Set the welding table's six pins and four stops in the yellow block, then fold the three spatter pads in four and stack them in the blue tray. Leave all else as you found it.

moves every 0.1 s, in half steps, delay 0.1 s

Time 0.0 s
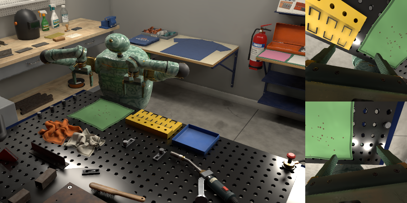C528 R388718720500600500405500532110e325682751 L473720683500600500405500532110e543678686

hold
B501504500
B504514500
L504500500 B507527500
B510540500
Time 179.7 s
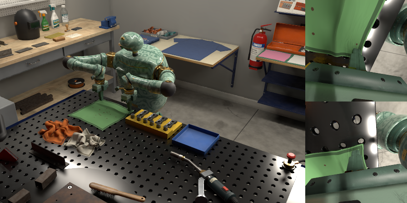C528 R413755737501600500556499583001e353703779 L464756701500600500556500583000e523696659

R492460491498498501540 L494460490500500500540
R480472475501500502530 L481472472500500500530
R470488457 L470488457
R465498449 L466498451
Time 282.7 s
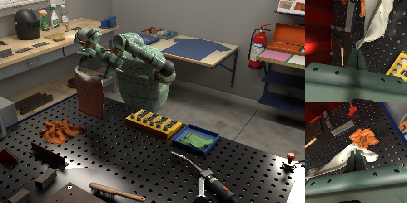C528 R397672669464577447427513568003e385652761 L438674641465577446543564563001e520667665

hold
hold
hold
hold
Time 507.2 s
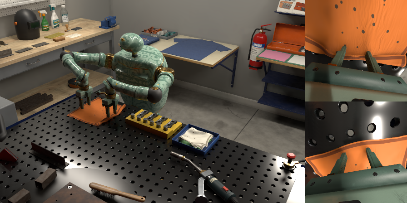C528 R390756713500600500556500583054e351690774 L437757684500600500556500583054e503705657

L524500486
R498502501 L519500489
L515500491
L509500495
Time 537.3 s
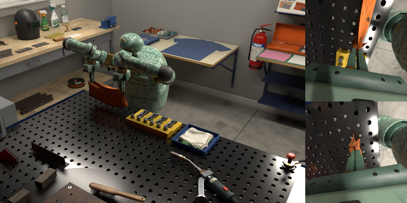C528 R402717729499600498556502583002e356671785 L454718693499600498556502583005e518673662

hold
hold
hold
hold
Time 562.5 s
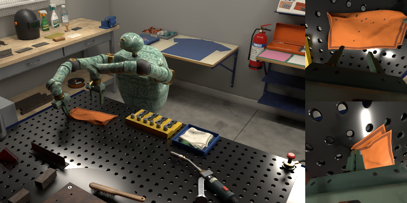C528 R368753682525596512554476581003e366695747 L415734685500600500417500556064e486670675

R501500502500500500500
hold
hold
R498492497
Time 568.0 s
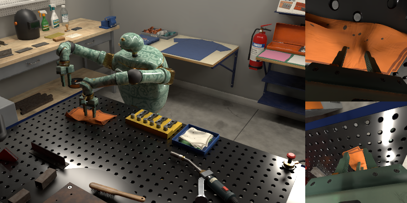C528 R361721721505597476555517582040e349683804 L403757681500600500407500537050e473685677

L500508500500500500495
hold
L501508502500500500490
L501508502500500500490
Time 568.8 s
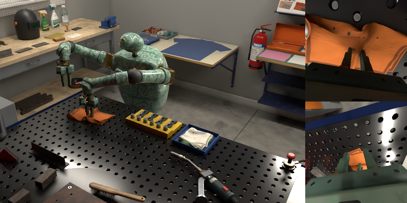C528 R361721721505597476555517582040e349683804 L403757681500600500407500538022e473685677

L500508500500500500494
L501508502500500500493
hold
L500508500502500499500
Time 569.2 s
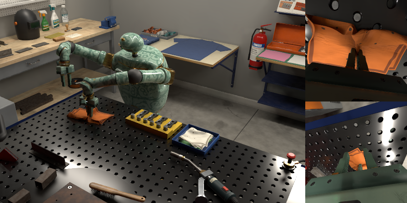C528 R361721721505597476555517582040e349683804 L403757681499600500407500537007e474685677

hold
hold
L501508502
hold
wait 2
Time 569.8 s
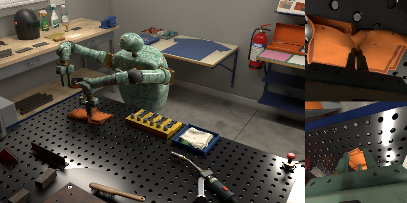C528 R361721721505597476555517582040e349683804 L403757681500600500407500537007e473685677

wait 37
L501510502
hold
L501508502
hold
hold
L500500500500500500500
hold
hold
hold
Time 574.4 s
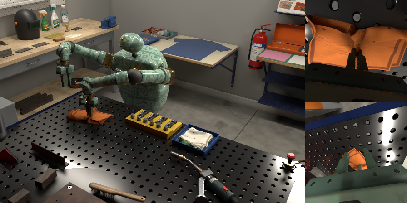C528 R361721721505597476555517582040e349683804 L403757681500600500407500537006e473685677

hold
L500498500
hold
hold
L501502502500500500490
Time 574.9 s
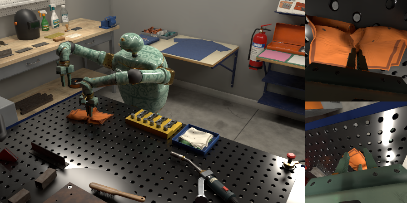C528 R361721721505597476555517582040e349683804 L403756681500600500407500537006e473685677

L501502502500500500507
hold
hold
hold
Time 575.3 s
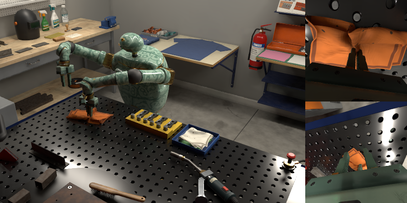C528 R361721721505597476555517582040e349683804 L403756681500600500407500537006e473685677

hold
hold
L502500499500500500490
hold
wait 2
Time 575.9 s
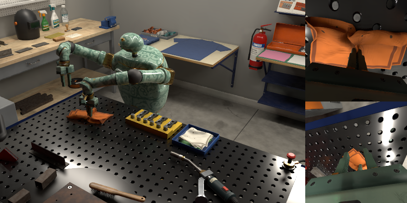C528 R361721721505597476555517582040e349683804 L403756681500600500407500537003e474685677

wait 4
L501498502
L502496503500502500500
L504488502
L503478501500502500500
L503470501502502499500
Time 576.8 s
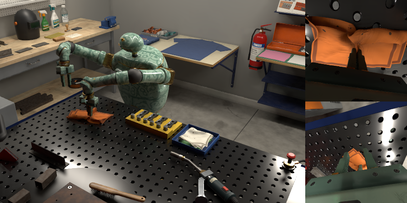C528 R361721721505597476555517582040e349683804 L403755681500600500408500538003e474684677

L504470502
L504470502500502500500
L503472501500504500500
L501476502
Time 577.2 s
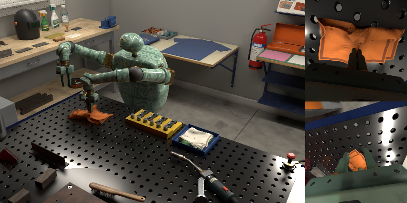C528 R361721721505597476555517582040e349683804 L404749681500600500408500540003e475681677

L501484502
L501490502
hold
hold
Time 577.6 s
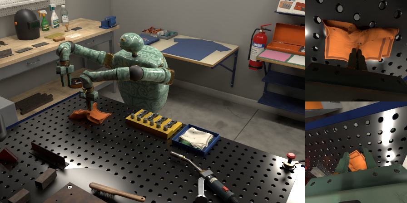C528 R361721721505597476555517582040e349683804 L404746681500600501409500540003e475680677

hold
L501492502500502500500
L503484501
L503474501500502500500
L503466501500504500500
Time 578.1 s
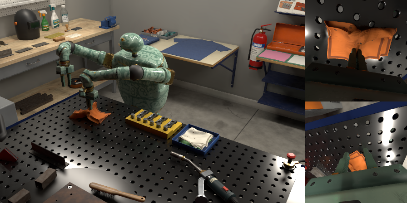C528 R361721721505597476555517582040e349683804 L404744681500600501409500541003e476679678

L503460501e503496501
L504458500499504498500e503496498
L504458500
L503456501500504500500
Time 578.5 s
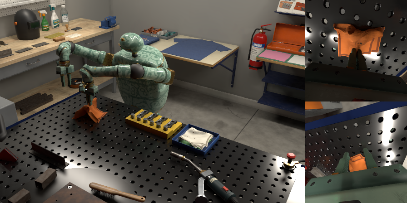C528 R361721721505597477555517582040e349683804 L405735681500600500410500544003e476677678

L505456501500504500500e504494500
L509456499498504501500
L513460495498506501500
L516460492497506502500
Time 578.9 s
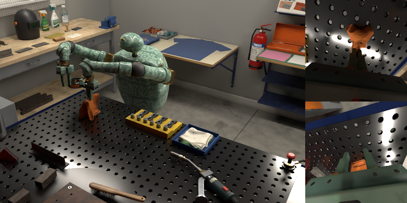C528 R361721721505597476555517582040e349683804 L406726681500600500411500546003e478675678

L521464492495506503500
L526466489491508505500
L530470484491508505500
L530472484490508503500
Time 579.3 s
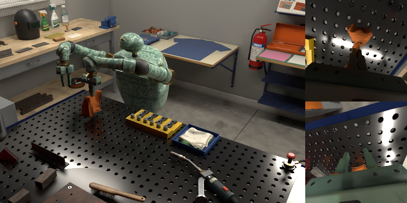C528 R361721721505597476555517582040e349683804 L410719679496600495414500551003e483670677

L529476485492508502500
L525478487493506504500
L520484490495504503500
L515488494497504502500
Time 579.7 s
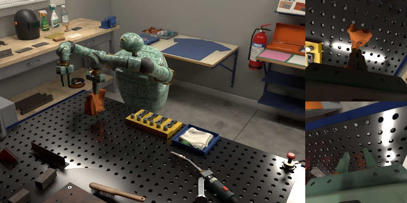C528 R361721721505597476555517582040e349683804 L416714675493599490416500555003e491667674

L508492498
hold
hold
hold
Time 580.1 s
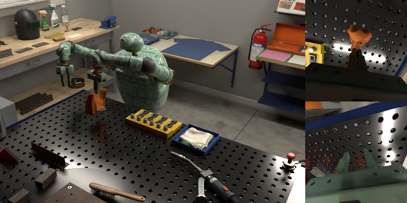C528 R361721721505597476555517582040e349683804 L417713675493599489417500556003e493666674

hold
hold
hold
hold
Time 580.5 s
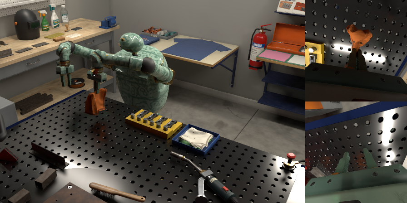C528 R361721721505597476555517582040e349683804 L417713675493599489417500556003e493666674

hold
hold
hold
hold
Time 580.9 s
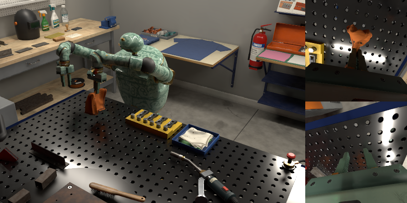C528 R361721721505597476555517582040e349683804 L417713675493599489417500556003e493666674

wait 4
R501498502
R501488502e498502501 L503486501498500501500e503488505
R502470503498500501500e500494500 L504470502e505470513
R503452505e502482499 L503452505e505456520
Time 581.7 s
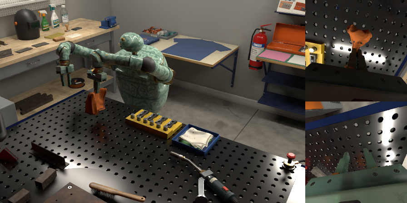C528 R361719721505597476555517582040e349683804 L417711674492599488417500556003e493665674

R503444505e505470497 L503444505e502452522
R501448502e507466496 L501446502498502501500e502456520
R499458498e508466498 L500458500e502462515
R501462497e508466498 L500462500500500500500e498466513
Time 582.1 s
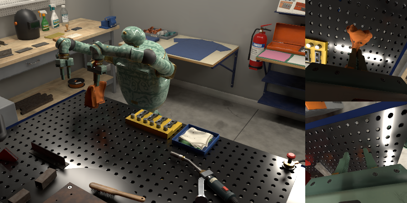C528 R361708722504597476555518582040e350678804 L418700675492599488417500556003e494655678

R500460500e508466498 L500460500e498466513
R500466500e506468499 L499466498e497470511
R499482498500500500500e503482498 L499484498e498484504
R499496498
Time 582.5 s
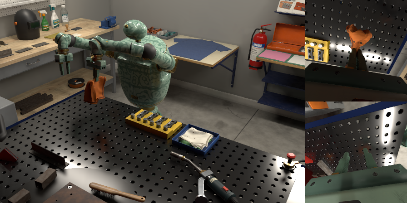C528 R361701721505597476555518582040e351670803 L418692675492599488417500556003e493648681

R499502498 L499502498
hold
R503496501500500500500
hold
